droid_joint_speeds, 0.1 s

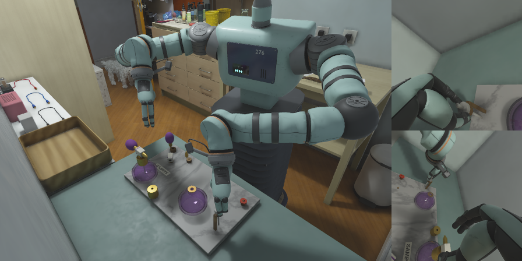R joints 68 61 -41 117 99 -88 52, 493 -131 222, 0 0 -100, 76 65 0, 44, tips 12 11 105, 18 67 105, 4 68 105. L joints 81 44 -75 96 86 -116 148, 568 153 91, 0 0 -100, -76 -65 0, 6, tips 13 -26 104, 13 -52 105, 5 -37 56. Torso joints 226. Base. Camera 897 349 591, -65 -51 -57, -59 81 -4

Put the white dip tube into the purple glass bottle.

[0.00, 0.00, 0.00, 0.01, 0.00, 0.00, 0.00, 0.45, 0.000, 0.000, 0.000, 0.000, 0.000, 0.000, 0.000, 0.000, 0.000, 0.04, 0.03, 0.02, 0.02, 0.06, -0.03, -0.01, 1.00, 0.000, 0.000, 0.000, 0.000, 0.000, 0.000, 0.000, -0.001, -0.015, 0.000, 0.000, 0.000, 0.00]
